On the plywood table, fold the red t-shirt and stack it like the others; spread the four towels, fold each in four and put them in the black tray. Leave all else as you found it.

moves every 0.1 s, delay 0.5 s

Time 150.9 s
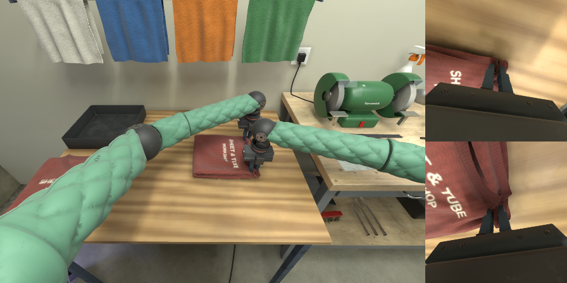C541 R543662385495600501600505500011e654593321 L543662436492600500600508501010e445599360 E500541

hold
hold
hold
hold
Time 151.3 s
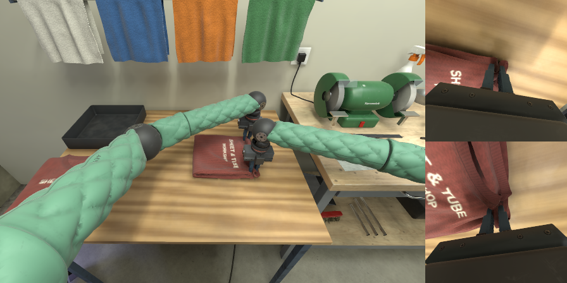C541 R543662385495600500600505500011e654593321 L543662436492600500600508501011e445599360 E500541

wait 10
R497498498 L497497500
R496494498 L496493500
R495490499 L494489499
R494486498 L494485499
R493484498 L494483499500500499500
R492482498500500499500 L493481498500500498500
R490480499 L490479499
R487479499500500498500 L488479499500500498500
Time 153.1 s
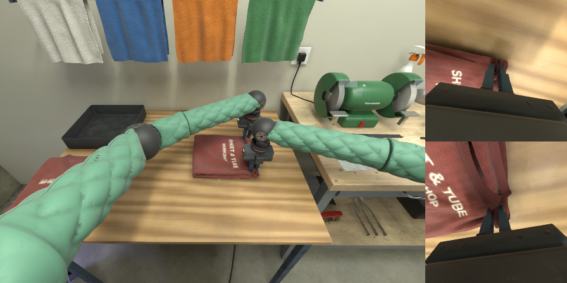C542 R542659385494600500600506500011e653592322 L541660436492600500600508501010e444598359 E500541

R485478499 L486478499500500498500
R484477499 L484476499500499498500e489492502
R482474499500500499500e486491516 L482474499500499498500e487490502
R481473499500500498500 L481473499500500498500
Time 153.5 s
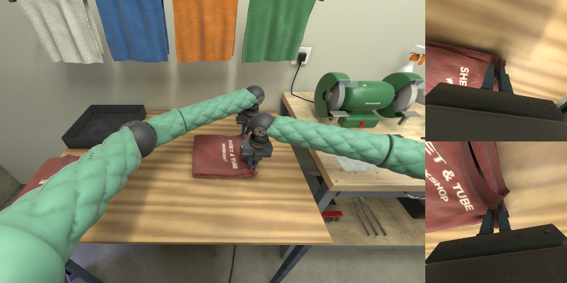C542 R539653384495600500600505500011e652590324 L539653436493600500600507501010e439596360 E500541

R479472499 L479471499500500498500
R477470499500500499500 L477469499500500498500
R476469499500500498500 L476469499500500498500
R477470499 L476470499500500498500
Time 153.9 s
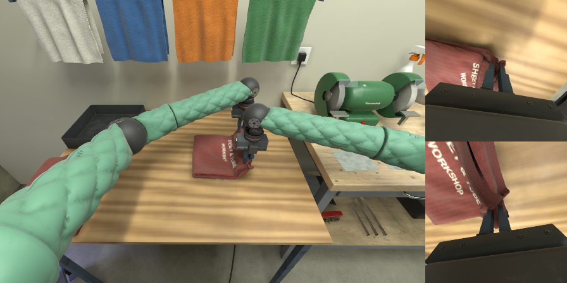C542 R533644384497600500600503500011e647587329 L533644435496600500600504501010e431592361 E500541

R485480498 L485480498
R494492498 L495492499
hold
L500499499
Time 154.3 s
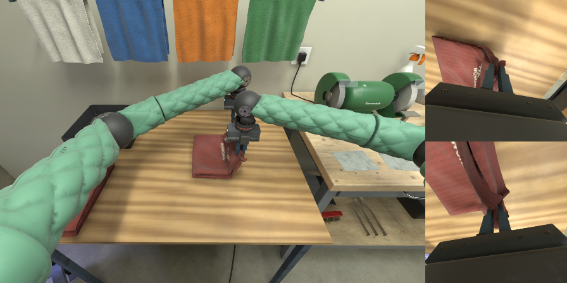C542 R525632384499600500600501500011e640582337 L524632435499600500600501500010e421588361 E500541

hold
hold
L497498499
R498499499
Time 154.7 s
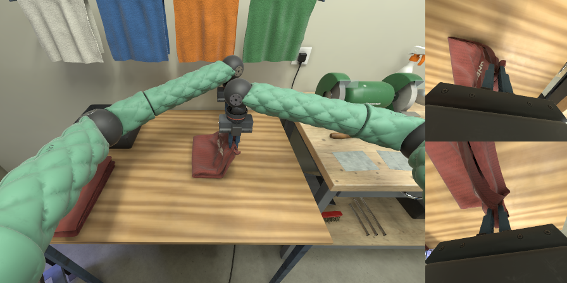C542 R520626384500600500600500501011e637581340 L520626435500600500600500500010e418587361 E500541

hold
hold
hold
hold
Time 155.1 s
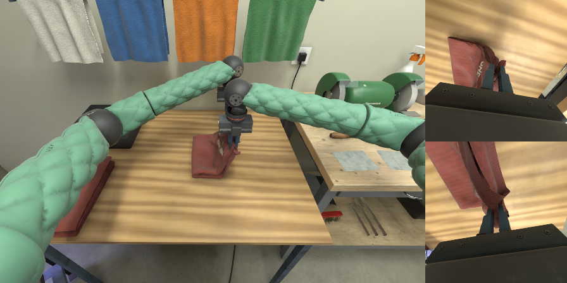C542 R520626384500600500600500501011e637581340 L519626435500600500600500500010e417587361 E500541

L498498499
hold
hold
hold
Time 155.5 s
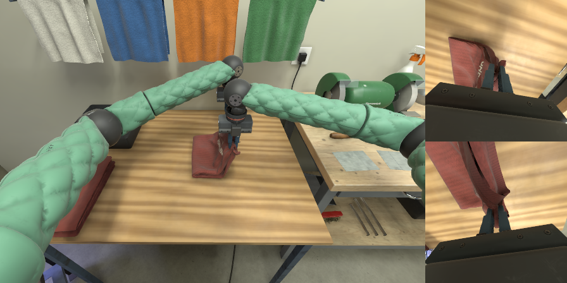C542 R520626384500600500600500501011e637581340 L519626435500600500600500500010e417587361 E500541

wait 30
R488487499 L490488499
R477476498e479491516 L481477498e490489501
R472472498 L475472499500499499500
R473472498 L475472498
R474474498 L475474498
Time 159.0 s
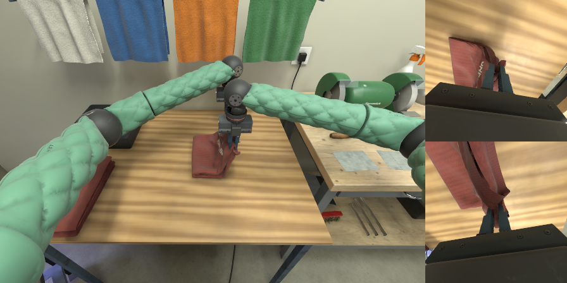C542 R520626384500600500600500501011e637581340 L519626435500600500600500500010e417587361 E500541

R475474498 L476473499
R475475499 L475474499
R475475499 L474475498e484481499
R475475498 L472477498e481473499
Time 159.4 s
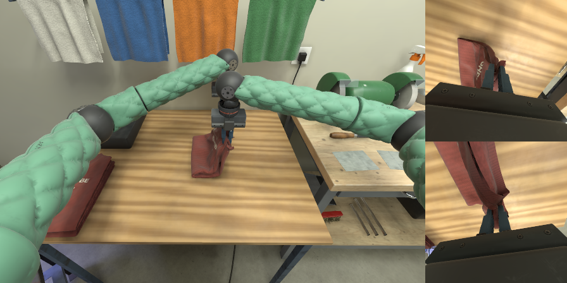C542 R510616384500600500600500500011e629576346 L510616435500600500600500501010e409582360 E500541

R474475497e476477513 L472474498e481477497
R475476496500498499500e479468512 L472475497500498500500
R476474496500496500500e477473511 L471475496500496500500e484484496
R477474495500496500500 L470474495500495500500e481477495
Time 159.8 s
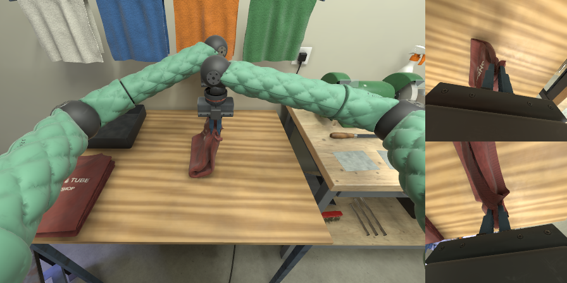C542 R500607384500600500600500501011e619571352 L501607435500600500600500501010e401576359 E500541

R477475494500496500500 L470474494500495500500e480480493
R477476492500495500500e477485508 L470476492500495500500e480483492
R477478491500495500500e479472506 L469479491500495500500e477479489
R478481490500495500500e481474505 L468480490500495500500e476483490
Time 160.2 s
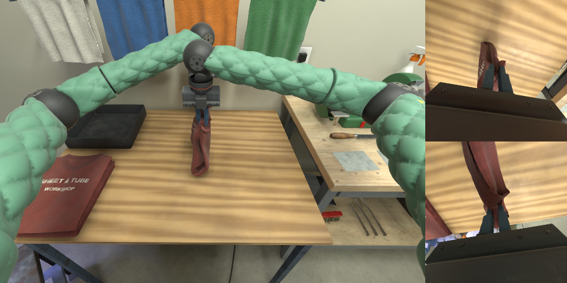C542 R489596383500600500600500503011e610560357 L487596434500600500600500504010e390567356 E500541

R479484490500495500500 L467483488500495500500e479493489
R479489489500493501500 L467489488500493500500e479501488
R480491489500491501500 L467491487500491500500e478502487
R480493487500490500500 L465493484500490500500e476503485
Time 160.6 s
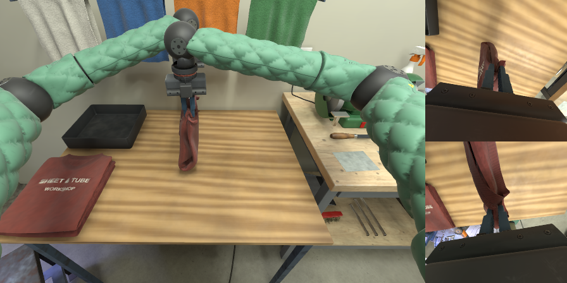C542 R480587381501600500600499509011e600550360 L476587432500600500600500510010e378556351 E500541

R480493485500490500500 L465493482500490500500e475504483
R480493483500490500500 L464493479500490500500e474503481
R481494483500490500500 L463494477499490500500e473503479
R480495482500490500500 L463494476499490500500e473503477
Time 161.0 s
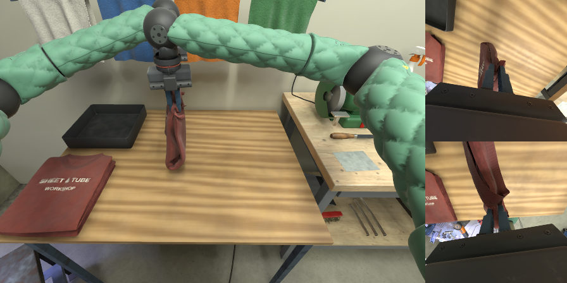C542 R470582377500600500598500518011e593545362 L461582428500600501598499519010e366554344 E500541

R481496482500490501500 L463495476500490500500e473504476
R481496483500490501500 L464496476500490500500e474503475
R481496484499490500500 L464497475500489500500
R479497483499489500500 L463497474500489500500
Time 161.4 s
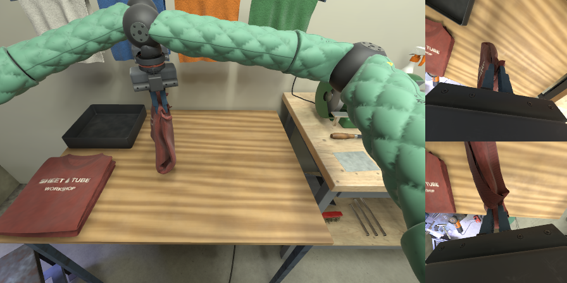C542 R461579371501600500595499533011e584543364 L445580419500600501594499533010e353554334 E500541

R479498483500488500500 L462498473499488500500
R480498483500488500500 L464497473499488501500
R480497483500488500500 L465497472500489501500
R480498484500488501500 L464497471500488500500
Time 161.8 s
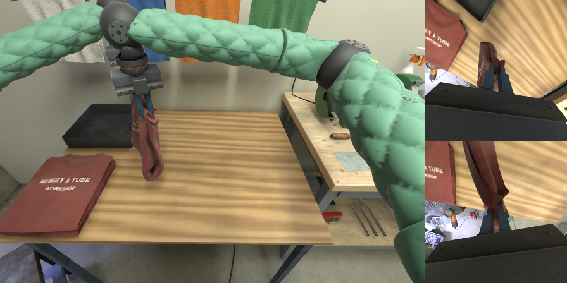C541 R453578364500600500589500546011e576543365 L429578410501600501589499546010e340554321 E500541

R480498483500488501500 L463497470500488500500e477500464
R480498483500488500500 L463497469500488500500e479498462
R479497484500488500500 L465497468500488500500
R479498485500488500500 L465498469500488500500
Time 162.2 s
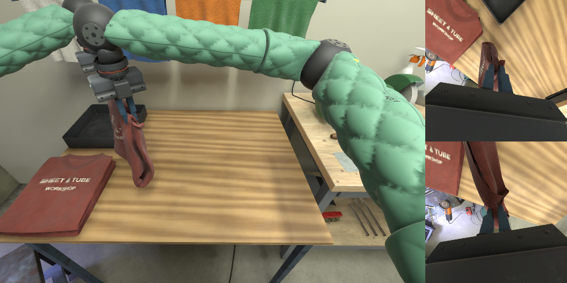C541 R442578357501600500578500562010e566543366 L411578397500600501578499562010e329555306 E500541

R479499484500488500500 L466498469499488500500
R478498484500488500500 L466498468499488500500
R477498485500489501500 L466498467500488501500
R477499484500488501500 L466498466500489501500
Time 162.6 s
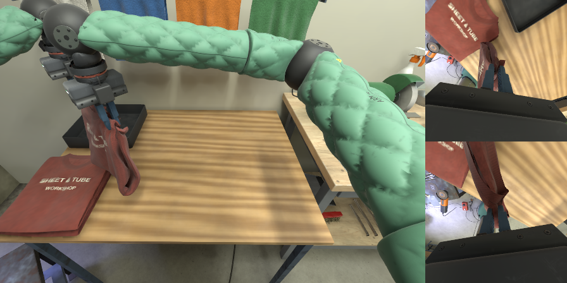C541 R433578350501600500566500575010e556543366 L394578384500600501566499575010e318554288 E500541

R476499484500488500500 L466498466500489500500
R476498485500488500500e472492494 L467498466500488500500
R477499485500488500500e474477492 L468498466500488500500
R477499485500488501500e475481492 L469498466500488500500
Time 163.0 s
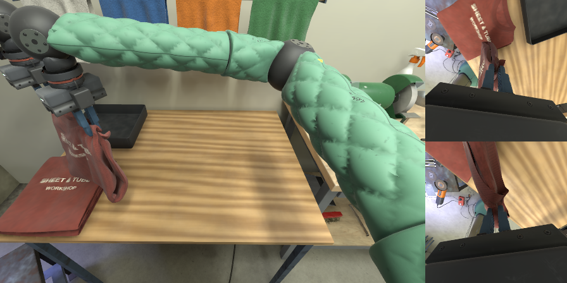C541 R423578344501600500553500585010e545543365 L379578371500600501552499586010e312554269 E500541

R478498485500489501500 L471499468500488500500
R479499486500490500500 L473499470499489500500
R479500487500491500500 L474499471499491501500
R479500486500492500500 L475499471500492501500
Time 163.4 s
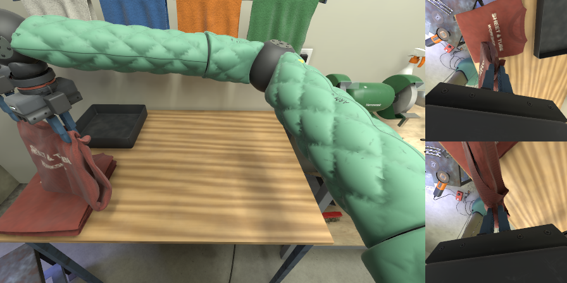C541 R412578338501600500537500593010e535538363 L364578357500600501537499593010e308553247 E500541

R479500485500492501500 L476499470500492500500
R480499486500492501500 L478499471500493500500
R482500487500492500500 L480499473500492500500
R485500489500492500500 L484500478500492500500
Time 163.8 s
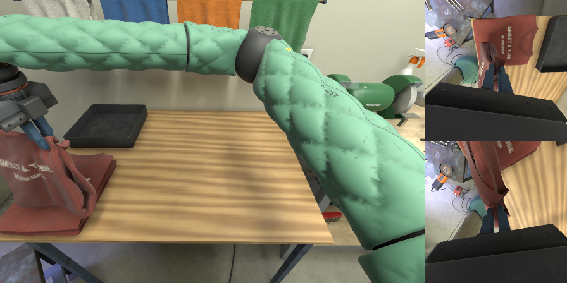C541 R402578333501600500523500597010e525536361 L352578344500600500522500598010e307551230 E500541

R487500491500492500500 L486500482500493501500e503501483
R490500492500494500500 L489500485500494501500
R492500492 L491499487500496500500
R493500493500498500500 L493500488500497500500
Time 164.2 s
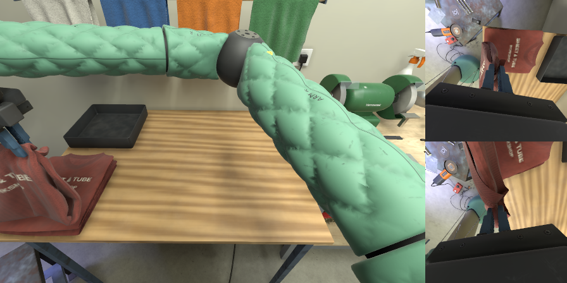C541 R393579328500600500511500599010e515537358 L342579332500600501511499599010e309549213 E500541

R494500494500497500500 L494500489
R496500495500497501500 L495500492500498500500
R497500496500497501500 L497500494500497500500
L499499496
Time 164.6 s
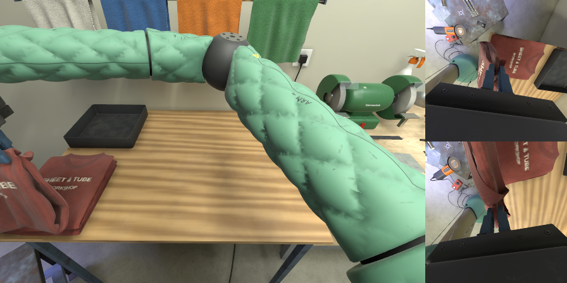C541 R388580324501600500504500600010e510537356 L336580326500600500503500600009e310549204 E500541

hold
hold
hold
hold
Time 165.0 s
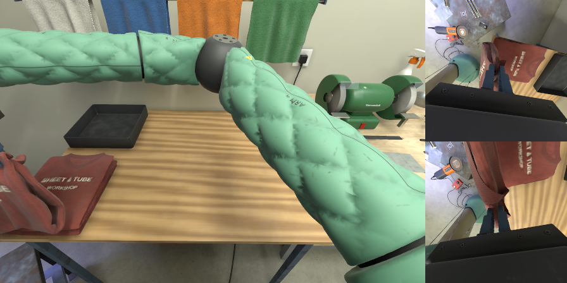C541 R385581323500600500500500600010e508538355 L334581323500600501499499600009e312549200 E500541

hold
R503498498 L503497499
R505498498 L505497499
hold
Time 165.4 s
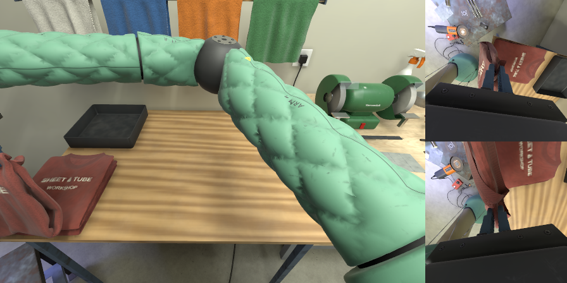C541 R385581323500600500499500600010e507538354 L334581322500600501499499600009e312549200 E500541

hold
hold
hold
L501498499
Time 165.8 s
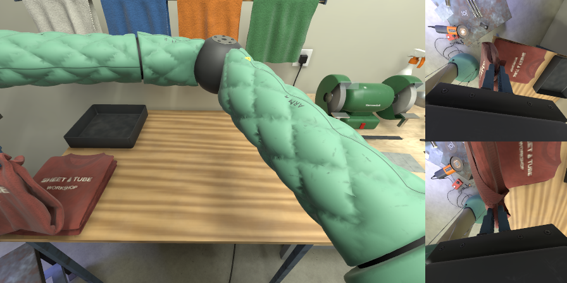C541 R386581322500600500499500600010e508538355 L334581322500600501499499600009e312549200 E500541

hold
hold
hold
hold
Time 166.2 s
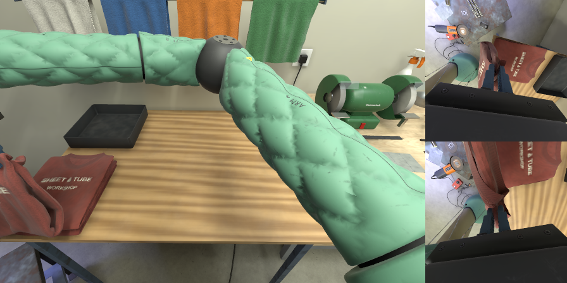C541 R386581322500600500499500600010e508538355 L335581322500600501499499600009e312549200 E500541

hold
R501500492 L501500492
R500503486 L500502487
R500504486e489501495 L500503486
R500504490501500499500 L500504490
